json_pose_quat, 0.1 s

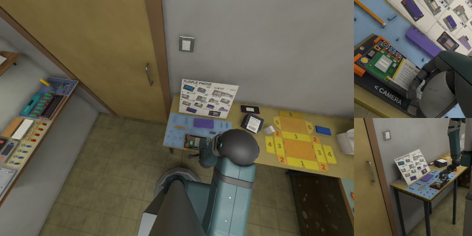R 65 422 23, -3 0 -100, 9 100 0, 0, tips 17 39 107, 19 52 108, 6 44 70. Base. Head 100 66. Camera -71 232 908, -7 40 -91, 98 18 0
{"arm": {"position": [0.065, 0.422, 0.023], "rotation": [0.014, -0.044, -0.999, -0.002], "gripper": 0.000, "thumb": [0.017, 0.039, 0.107], "index": [0.019, 0.052, 0.108], "middle": [0.006, 0.044, 0.070]}, "base": [0.000, 0.000, 0.000], "head": [1.752, 1.151]}

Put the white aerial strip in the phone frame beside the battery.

{"arm": {"position": [0.066, 0.423, 0.021], "rotation": [0.010, -0.040, -0.999, -0.002], "thumb": [0.018, 0.041, 0.105], "index": [0.020, 0.050, 0.107]}, "head": [1.749, 1.150]}
